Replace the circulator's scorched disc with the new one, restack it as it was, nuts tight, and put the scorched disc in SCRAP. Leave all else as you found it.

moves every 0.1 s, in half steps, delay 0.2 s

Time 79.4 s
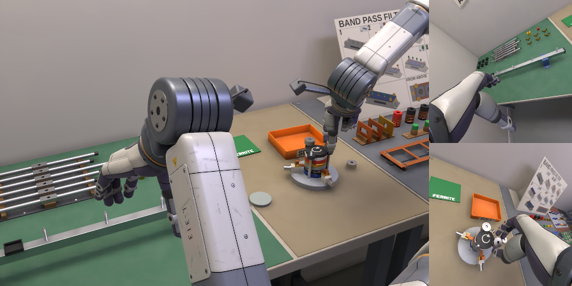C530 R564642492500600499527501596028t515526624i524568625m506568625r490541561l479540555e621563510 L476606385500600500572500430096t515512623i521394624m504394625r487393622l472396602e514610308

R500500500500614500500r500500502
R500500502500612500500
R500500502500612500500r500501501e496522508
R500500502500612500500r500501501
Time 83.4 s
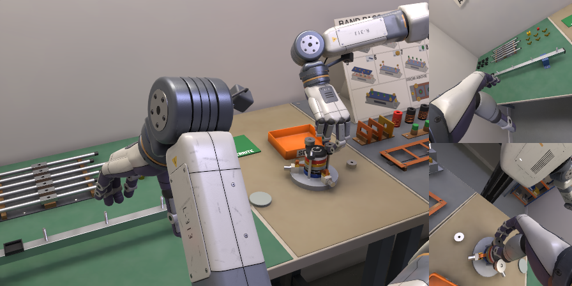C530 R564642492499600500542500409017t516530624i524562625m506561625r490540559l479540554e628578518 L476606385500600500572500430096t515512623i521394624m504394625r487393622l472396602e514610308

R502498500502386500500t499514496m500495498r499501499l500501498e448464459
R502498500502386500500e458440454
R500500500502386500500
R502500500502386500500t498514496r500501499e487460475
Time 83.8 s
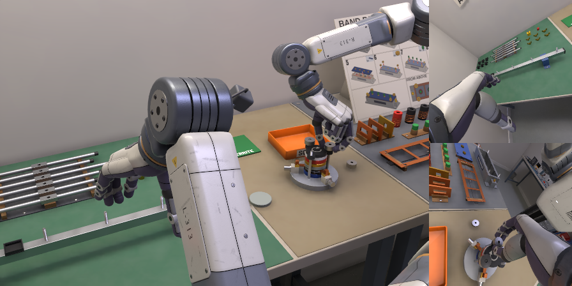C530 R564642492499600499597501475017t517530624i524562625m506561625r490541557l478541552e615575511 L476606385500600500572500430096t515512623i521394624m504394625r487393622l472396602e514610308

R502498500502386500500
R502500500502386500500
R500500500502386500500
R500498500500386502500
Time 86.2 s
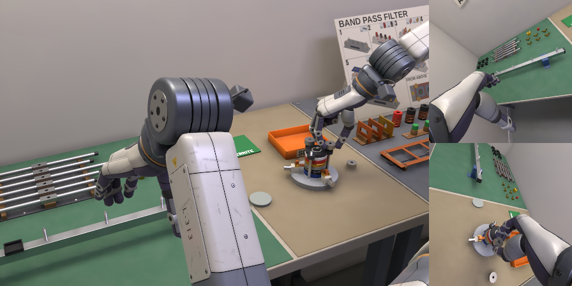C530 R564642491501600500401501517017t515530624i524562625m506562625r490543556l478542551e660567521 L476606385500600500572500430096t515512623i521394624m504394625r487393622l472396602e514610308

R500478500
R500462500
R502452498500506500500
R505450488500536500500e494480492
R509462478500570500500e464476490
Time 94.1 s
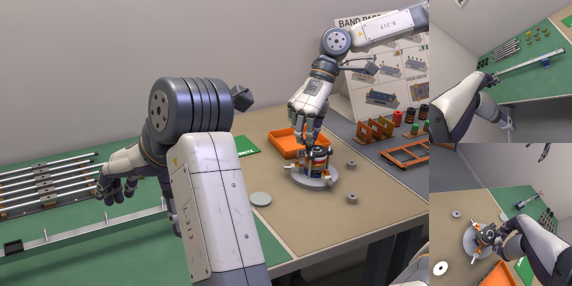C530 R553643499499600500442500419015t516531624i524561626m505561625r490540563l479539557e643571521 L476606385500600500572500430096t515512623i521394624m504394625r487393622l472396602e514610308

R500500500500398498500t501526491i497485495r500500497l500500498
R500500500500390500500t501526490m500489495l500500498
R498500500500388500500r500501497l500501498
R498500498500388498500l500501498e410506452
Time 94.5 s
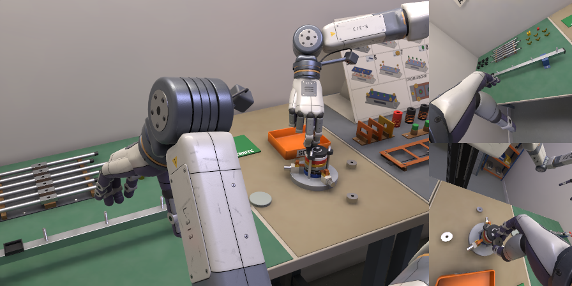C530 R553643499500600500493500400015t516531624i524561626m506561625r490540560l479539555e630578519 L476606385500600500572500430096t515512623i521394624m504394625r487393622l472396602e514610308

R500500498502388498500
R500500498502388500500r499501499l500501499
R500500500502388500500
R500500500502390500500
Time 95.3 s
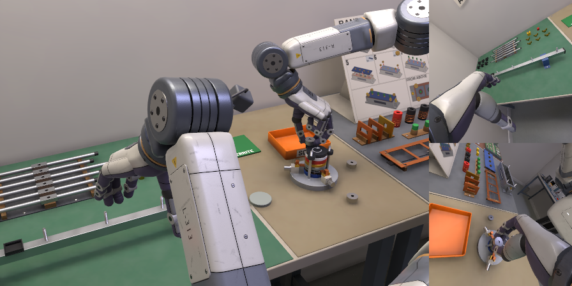C530 R553643499500600499600500499015t516531625i525560626m506561625r490542556l478542551e605578505 L476606385500600500572500430096t515512623i521394624m504394625r487393622l472396602e514610308

R500500500500390500500e526462507
R500500500500390500500
R500500500500390500500
R500500500500390500500
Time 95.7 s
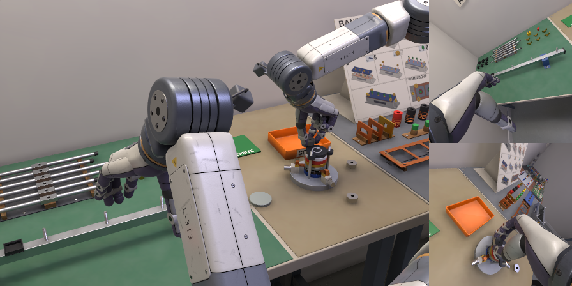C530 R553643499500600500571500570014t515531625i525560626m506561625r490542556l478542551e608571504 L476606385500600500572500430096t515512623i521394624m504394625r487393622l472396602e514610308

R500500500500390500500
R500500500500390500500
R500500500500390500500e586488536
R500500500500390500500
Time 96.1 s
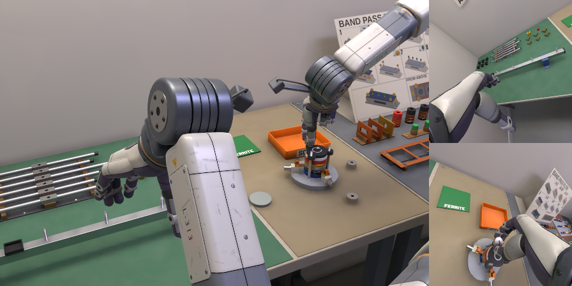C530 R553643499500600500502500600014t515531624i525560626m506562625r490542556l478542551e619566510 L476606385500600500572500430096t515512623i521394624m504394625r487393622l472396602e514610308

R500500500500390500500
R500500500500388500500
R500500500500390500500e589518526
R500500500500404500500t503526490i497485494r500501500
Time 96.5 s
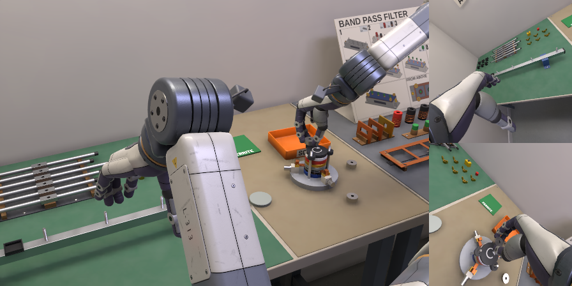C530 R553643498500600500433500574014t515531624i525560626m506562625r490542556l478542551e637566517 L476606385500600500572500430096t515512623i521394624m504394625r487393622l472396602e514610308

R500500502500424500500
R498500502498454502500
hold
hold
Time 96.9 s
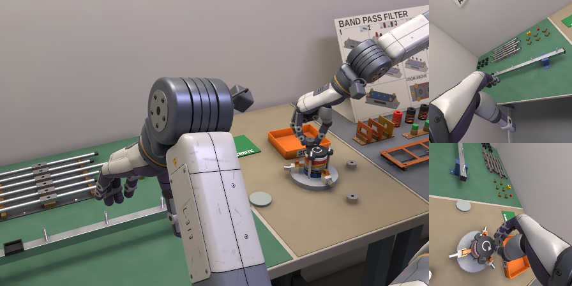C530 R553643499500600501402500521014t515531625i526559626m506561625r490543556l478542551e651569521 L476606385500600500572500430096t515512623i521394624m504394625r487393622l472396602e514610308

hold
R498498500500512498500t502520493i497489496m500491496
R500498500500526498500t501507498i499496499m500497499
R500498500500550500500t500499500i500501500m500501500
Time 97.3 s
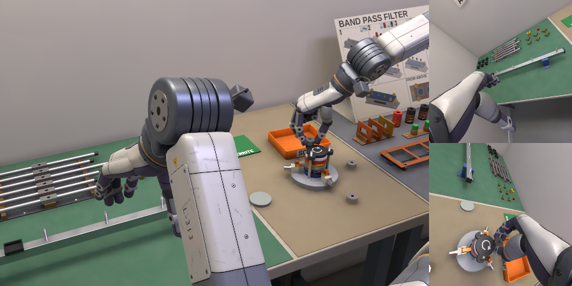C530 R553643499500600500402500518014t515531625i526559626m506561625r490543556l478542551e652570521 L476606385500600500572500430096t515512623i521394624m504394625r487393622l472396602e514610308

R500498500500574500500t500497500i500503500m500503500e455480488
R500498500500594500500t501496500i500505500m500505500
R500498500502608498500t501494499i500509499m500508499r500498503l500498504
R498500500502614498500t501496500i498508499m500505500r500499503l500499503
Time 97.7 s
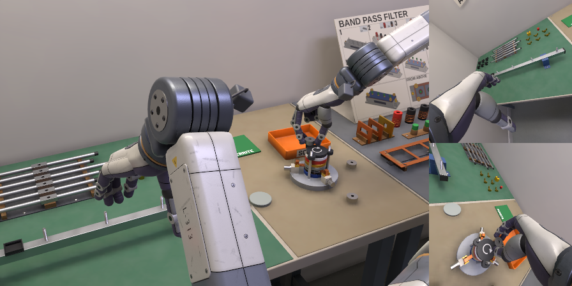C530 R553642499500600500416500554020t514528625i526562626m507564625r490543556l478542551e647568520 L476606385500600500572500430096t515512623i521394624m504394625r487393622l472396602e514610308

R498500500500614500500t500499500i498504500m500502500r500498506l501498506e396488457
R500502500500616500500l500500503
R502500500500614498500l500500503
R500500498500614498500r500500502l500500502
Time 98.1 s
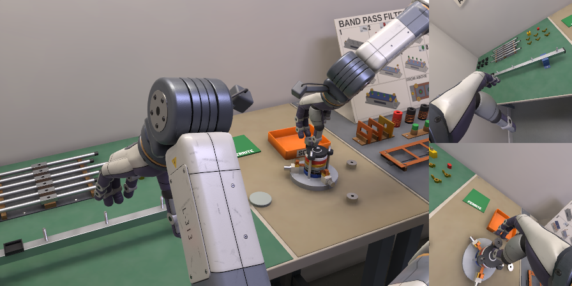C530 R553642499499600500479500598031t515524624i524570625m507569625r490541561l478540555e629564514 L476606385500600500572500430096t515512623i521394624m504394625r487393622l472396602e514610308

R500502498500614498500i500499500r500500502
R500502498500614498500r500500502e443528471
R500502500498614500500r500500502l501500501
R500500500500612500500
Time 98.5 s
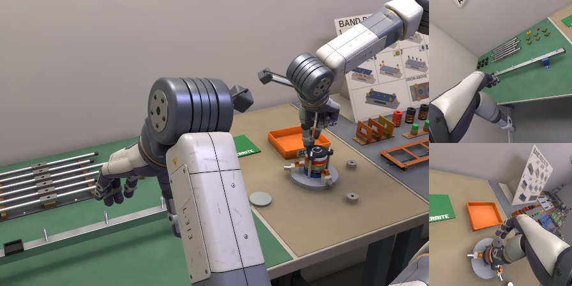C530 R553642499500600500555500584029t515525625i524569626m507569625r490541564l478540558e613568507 L476606385500600500572500430096t515512623i521394624m504394625r487393622l472396602e514610308

R500500500500614500500
R500500500500614500500r500499501l500499501
R500502502500614500500e500528508
R500502502500612500500
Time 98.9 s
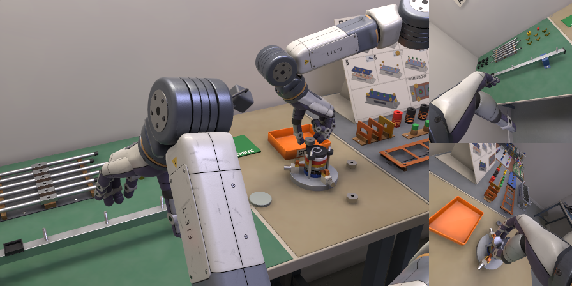C530 R553642499500600500598500519029t515525625i524568626m507569625r490541565l479540559e605574504 L476606385500600500572500430096t515512623i521394624m504394625r487393622l472396602e514610308

R502500500500612500500
R502500500500612500500
R502500502500614500500e558500541
R500500502500614502500
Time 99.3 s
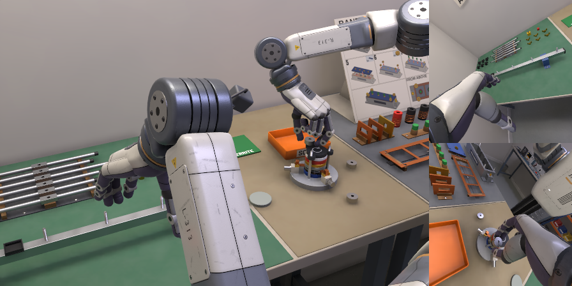C530 R553642498500600500583500444029t515525625i524568626m507569625r490540566l478539559e607579507 L476606385500600500572500430096t515512623i521394624m504394625r487393622l472396602e514610308

R500498500500614502500
R502500500500614502500
R502500500500614502500
R502500500500614502500e601468527
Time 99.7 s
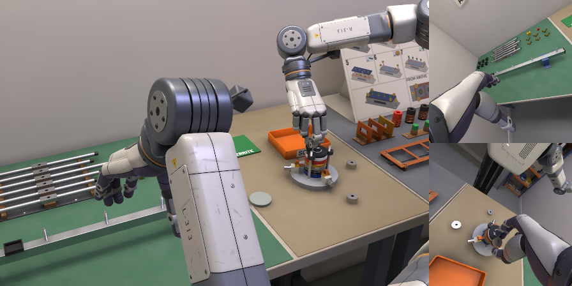C530 R553642499500600500518500402029t515525625i524568626m507569625r490540566l478539560e621579515 L476606385500600500572500430096t515512623i521394624m504394625r487393622l472396602e514610308

R502502498500610502500
R502502498500598502500
R500500498500578502500
R500500498500546502500
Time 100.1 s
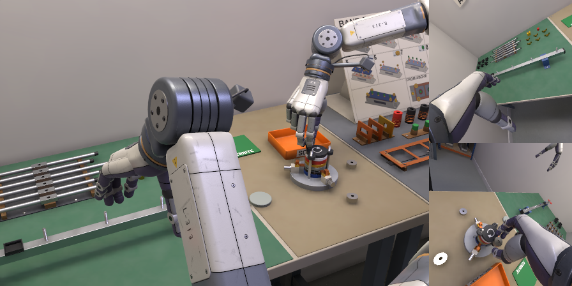C530 R553643499500600500444500417029t515525625i524568626m507569625r490540566l478539560e640573521 L476606385500600500572500430096t515512623i521394624m504394625r487393622l472396602e514610308

hold
hold
hold
hold
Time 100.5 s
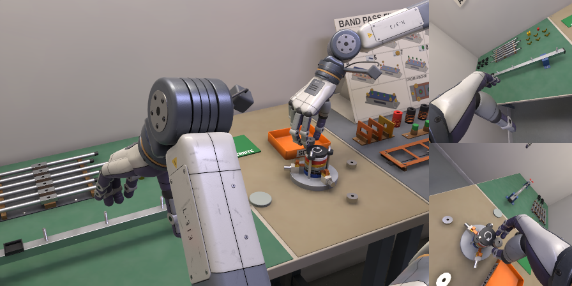C530 R553643499500600500423500436029t515525625i524568626m507569625r490540566l478539560e647567520 L476606385500600500572500430096t515512623i521394624m504394625r487393622l472396602e514610308

Rt500505500i500494500m500495500
R500502500500498500500
Rt500505500i500493500m500495500
R500502500500496500500t500500499i500493500m500495500
R500500500i500493500m500495500
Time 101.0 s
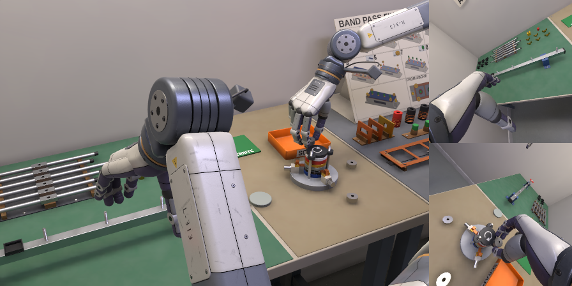C530 R553643499500600500423500436022t515528625i524564626m507566625r490540566l478539560e647568520 L476606385500600500572500430096t515512623i521394624m504394625r487393622l472396602e514610308

R500500500500496500500t500501500i499497499m499500500
R502500502500488500500t500508499i499496498m500499499r500500499
R502500502500474500500t501514497i498495497m500497498r500500497l501500498
R502500502500450500500t501516495i498492497m500494497
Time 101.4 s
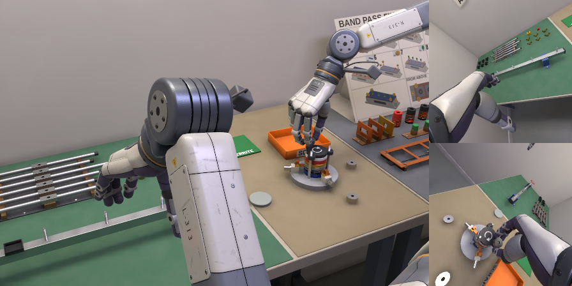C530 R553643498499600500425500434019t515527624i525560627m507562626r490540566l478539560e646568520 L476606384500600500572500430096t515512623i521394624m504394625r487393622l472396602e514610308

R500500500500426500500t501514496i498491497r500500497l501501497
R498500500500406500500i498490497m499493497r500500497l501500497
R498500500500394500500r500500497e407528479
R500500500500388500500r500500497l500500498
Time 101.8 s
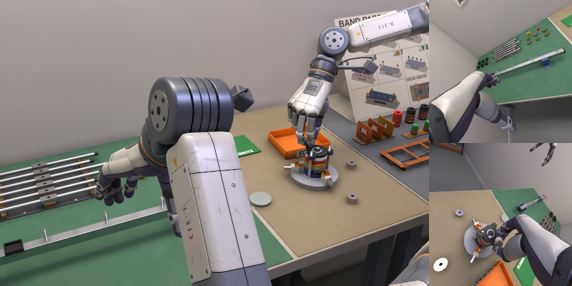C530 R554643499499600500449500414016t516531624i524562626m506563625r490540563l479539557e641574521 L476606385500600500572500430096t515512623i521394624m504394625r487393622l472396602e514610308

R500500500502388500500t500513497i499490497r500500497l500500498
R498500500502386498500
R498500500502386498500t500514496r500501498l500501498
R500500500502386498500
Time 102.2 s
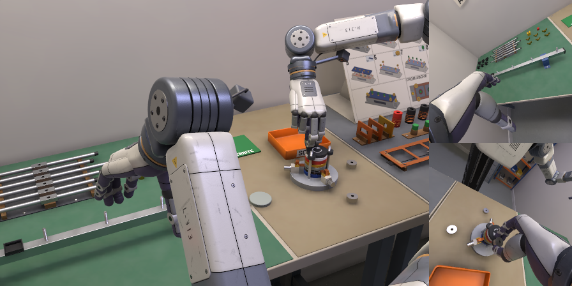C530 R554643499499600500522500402016t516530624i524561626m506562625r490540560l479539554e623579516 L476606385500600500572500430096t515512623i521394624m504394625r487393622l472396602e514610308

R500500500502386500500
R500500500502386500500t500514496r499501498l500501499e458480464
R500500498502386498500
R500500498502386498500
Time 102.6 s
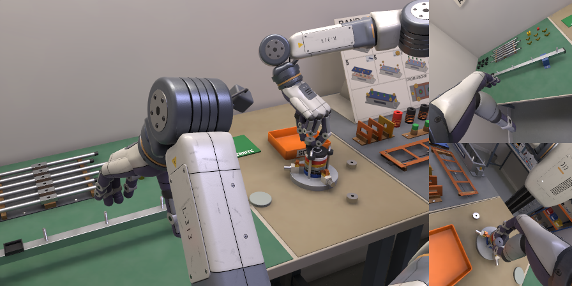C530 R553643499499600499585500447016t515530624i524560626m506562625r491541558l479540553e609580508 L476606385500600500572500430096t515512623i521394624m504394625r487393622l472396602e514610308

R500500500502386500500r500502499l500501499
R500500500502384500500
R500500498502384500500
R500500498502384500500e533460512
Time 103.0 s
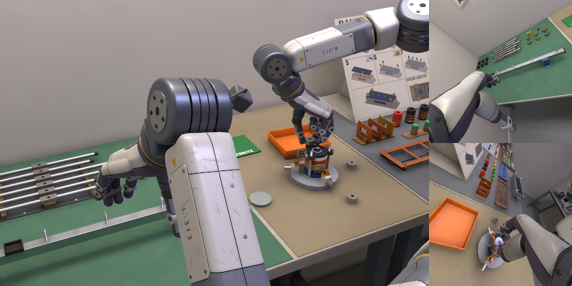C530 R553643499500600499598500522016t516530624i524560626m506562625r490542556l478541552e606575504 L475606385500600500572500430096t515512623i521394624m504394625r487393622l472396602e514610308

R500500500500386500500
R502500500500386500500
R502500500500384502500
R502500500500384502500
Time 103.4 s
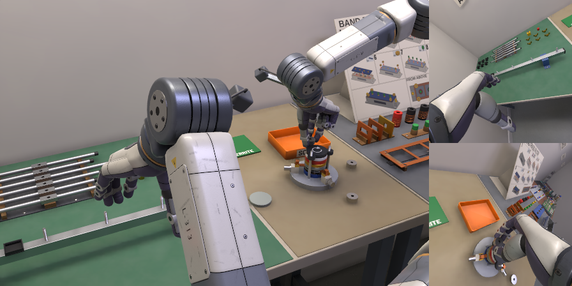C530 R553643499501600500561500580016t516530624i524560626m506562625r490543556l478542551e612569506 L476606385500600500572500430096t515512623i521394624m504394625r487393622l472396602e514610308

R502500500500386502500e590486538
R502500500500384500500
R502500500500384502500t499514495m500495498
R502500500500386502500
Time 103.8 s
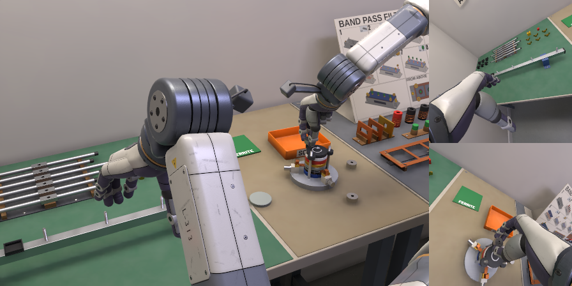C530 R553643499501600500477500597016t516530624i524560626m506562625r490543556l478542551e626565513 L476606385500600500572500430096t515512623i521394624m504394625r487393622l472396602e514610308

R504500500500388502500e597516527
R502500500500400502500
R502498500498420502500
R502498502498452504500
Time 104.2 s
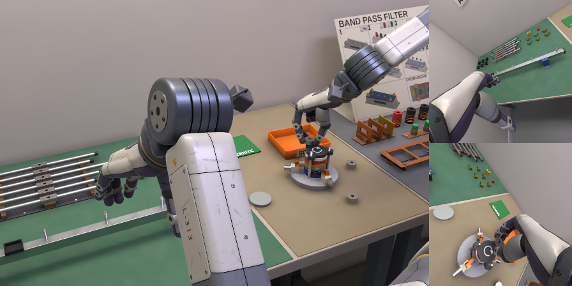C530 R553643499501600501415501553016t515530624i524560626m506562625r490543556l478542551e645568520 L476606385500600500572500430096t515512623i521394624m504394625r487393622l472396602e514610308

hold
hold
hold
R500498502500512500500t499511498i498493498m500496499
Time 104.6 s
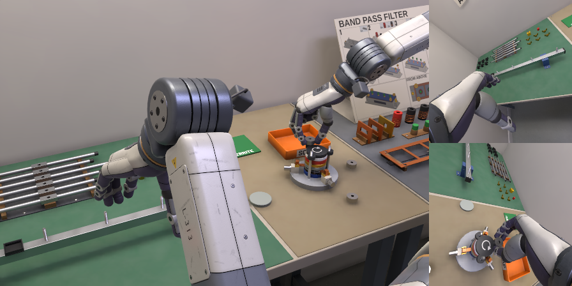C530 R553643499500600501402500518016t515530624i524560626m506562625r490543556l478542551e652570521 L476606385500600500572500430096t515512623i521394624m504394625r487393622l472396602e514610308

R502498502500526500500t500504499i499498499m500499499
R502496500500550500500t500499500i500501500m500501500
R502498500498574500500t500497500i500503500m500503500e457480488
R500498502498596500500t500495500i500504500m500504500
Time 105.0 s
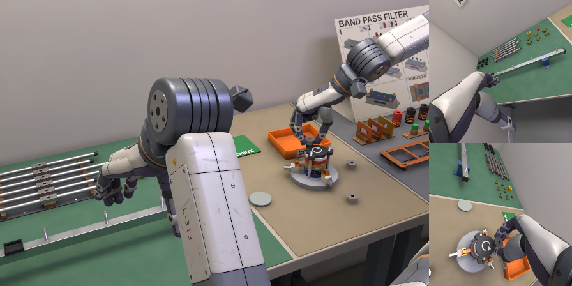C530 R553643499500600501403500525017t515530624i524561626m506563625r490543556l478542551e651569521 L476606384500600500572500430096t515512623i521394624m504394625r487393622l472396602e514610308

R500498500500606500500
R500498498502612500500t500499500e400480463
R500500498502614500500i500504500r500499504l501498502
R500500500502614498500t501500500m500501500l500499503
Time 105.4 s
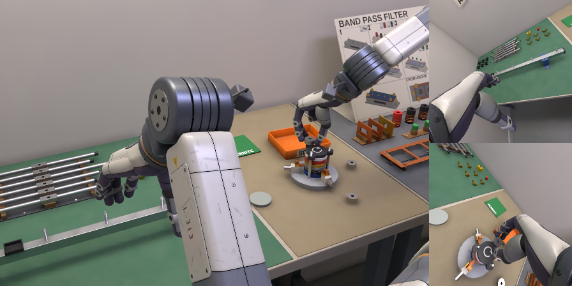C530 R554642499500600499435501576025t515525624i524565626m506567625r490543556l478542551e639566518 L476606385500600500572500430096t515512623i521394624m504394625r487393622l472396602e514610308

R500502498500614498500r500498507l501498506
R500502498500614500500t500499500i499501499l500500504e420514460
R500502498500614500500r500500504l500499502
R500500500500614498500r500500502l500500502
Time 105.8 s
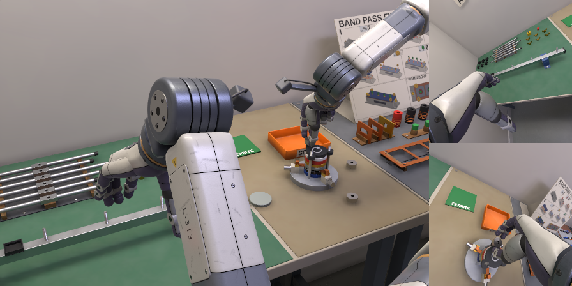C530 R553642499500600500508500600028t515525624i524569626m506568625r490541560l478540554e620565510 L476606385500600500572500430096t515512623i521394624m504394625r487393622l472396602e514610308

R500500500498614498500r500500502
R500500500500614500500e463522480
R500500500500612500500r500500502l500500501e475510483
R500500500500612500500r500499501l500500501
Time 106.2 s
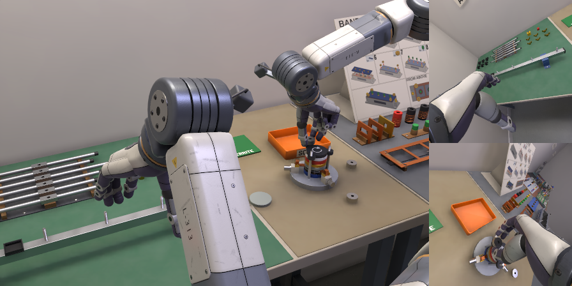C530 R554642499500600500571500571029t515525624i523569625m506568625r490541564l478540557e608571505 L476606384500600500572500430096t515512623i521394624m504394625r487393622l472396602e514610308

R500500500500614500500
R500502502500614500500
R502502502500614500500l501499501e527516527
R502500502500612502500
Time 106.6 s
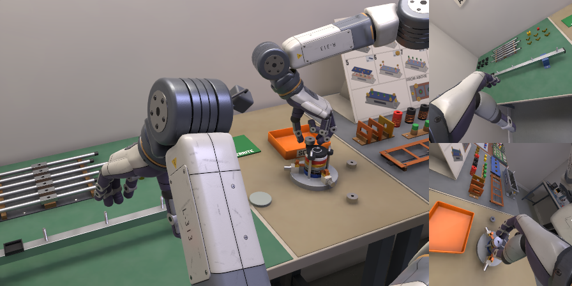C530 R553642498500600500599500490029t515525624i523569625m506568625r490540566l478540559e605575503 L476606384500600500572500430096t515512623i521394624m504394625r487393622l472396602e514610308

R502498500500614502500
R500498500500614500500
R500500500500614500500
R500500500500614502500
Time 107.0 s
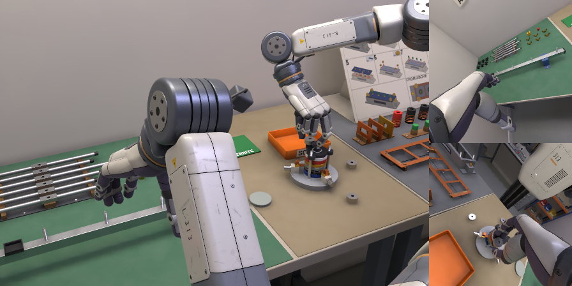C530 R553642499500600500563500422029t515525624i523569625m506568625r490540566l479539560e613577510 L476606385500600500572500430096t515512623i521394624m504394625r487393622l472396602e514610308

R502500500500614502500
R502500500500612502500
R502500498500610502500
R502502498500598502500
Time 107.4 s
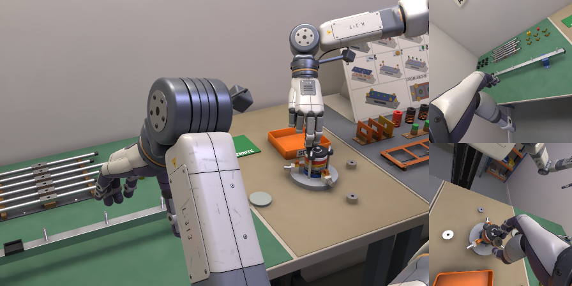C530 R553642499500600500488500401029t515525624i523569625m506568625r490540566l479539560e630575518 L476606385500600500572500430096t515512623i521394624m504394625r487393622l472396602e514610308

R502502498500578502500
R500502498500546502500
hold
R500500500
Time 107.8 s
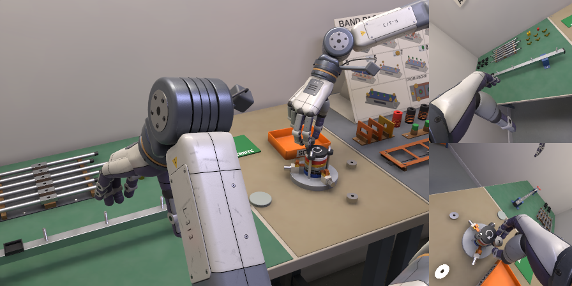C530 R554643499500600500428500430029t515525624i523569625m506568625r490540566l479539560e645567519 L476606385500600500572500430096t515512623i521394624m504394625r487393622l472396602e514610308

hold
hold
Rt500504500i500496500m500495500
R500500500500498500500
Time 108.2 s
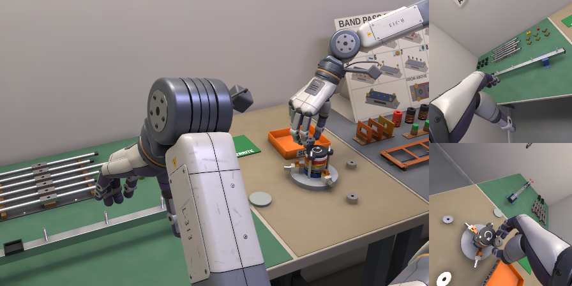C530 R553643499500600500423500436029t515525624i523569625m506568625r490540566l479539560e646565519 L476606385500600500572500430096t515512623i521394624m504394625r487393622l472396602e514610308

Rt500504500
R498500500500496500500t500504500i500496500m500495500
Rt500504500m500495500
R500500500500496500500t500499500i500496500m500499500
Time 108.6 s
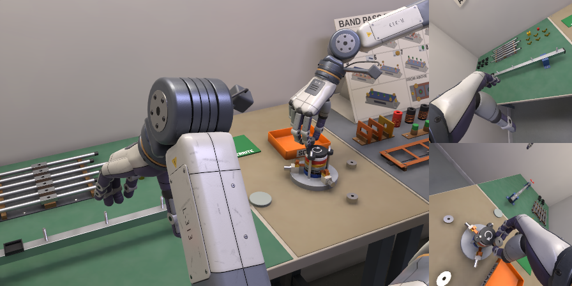C530 R553643499500600500424500435021t515528624i523565625m506564625r490540566l479539560e646565519 L476606385500600500572500430096t515512623i521394624m504394625r487393622l472396602e514610308

R500500500500488500500t500501499i500501500m500499499
R500500500500474500500t500507498i500498499m500497498l500500499
R500500500500450500500t501513497i499496499m500494498r500500497l500500498
R500500500500426500500t501515496i499493498m500492497l501500497
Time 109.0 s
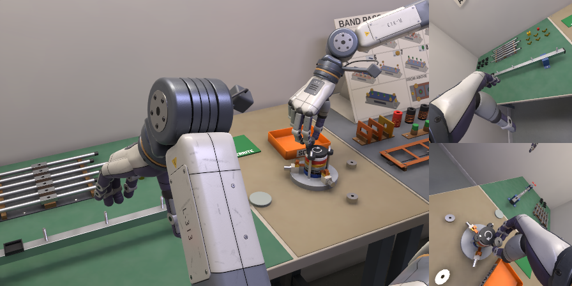C530 R553642499500600500428500430020t515528624i524564625m506563625r490540566l479539560e645566519 L476606384500600500572500430096t515512623i521394624m504394625r487393622l472396602e514610308

R500500500500406500500r500500497
R500500500500394500500r500500497l501501497
R502500498500388500500i499493498r500500497
R502500498502386498500r500500497l500500498
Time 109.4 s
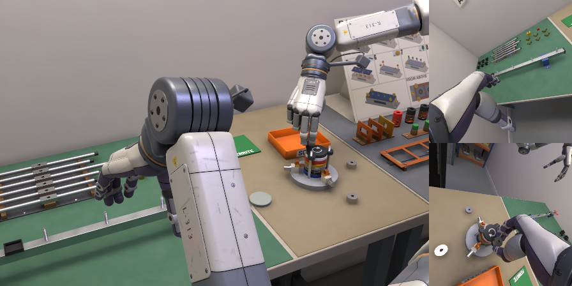C530 R553642499499600500465500406017t516531624i523563625m506561625r490540563l479539557e637574520 L476606385500600500572500430096t515512623i521394624m504394625r487393622l472396602e514610308

R502500500502386498500r500500497l500500498
R502500500500386498500
R502500500500388498500t500513496r500501497l500501498e432500455
R502500500500388500500
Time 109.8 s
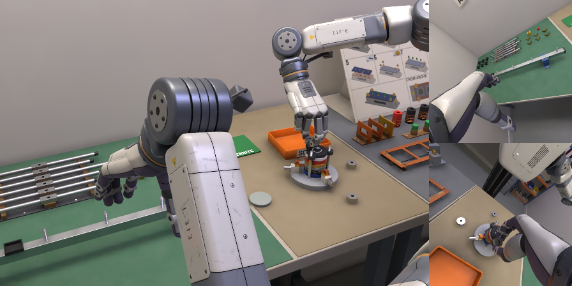C530 R553642499499600500542500409017t516531624i524563625m506561625r490540560l479539554e618579514 L476606385500600500572500430096t515512623i521394624m504394625r487393622l472396602e514610308

R502500502502388500500
R502500502502386500500r499501499l500501499e473476473
R500500500500386498500
R500500502500386498500
